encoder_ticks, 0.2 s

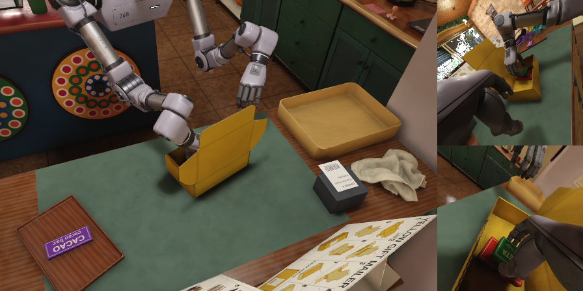R joints 30 -12 86 25 -103 -63, 549 -87 57, -1 -1 -100, 24 97 -1, 43, tips 15 17 124, 23 76 125, 5 75 125, -13 75 122, -33 70 109. L joints 18 2 121 43 -105 -35, 490 154 151, 9 -15 -99, -50 85 -17, 57, tips 15 -11 125, 24 -82 125, 5 -83 125, -14 -83 122, -36 -83 109. Torso joints 491. Base. Camera 1132 -541 888, -51 47 -72, 63 77 5
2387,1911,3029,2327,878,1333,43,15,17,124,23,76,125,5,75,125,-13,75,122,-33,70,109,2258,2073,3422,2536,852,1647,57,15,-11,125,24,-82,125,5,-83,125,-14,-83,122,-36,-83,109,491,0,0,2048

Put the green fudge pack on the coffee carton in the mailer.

2376,1915,3009,2327,909,1317,28,16,36,120,22,64,123,5,68,123,-13,72,121,-33,70,109,2258,2074,3422,2537,852,1647,57,15,-11,125,24,-82,125,5,-83,125,-14,-83,122,-36,-83,108,491,0,0,2048
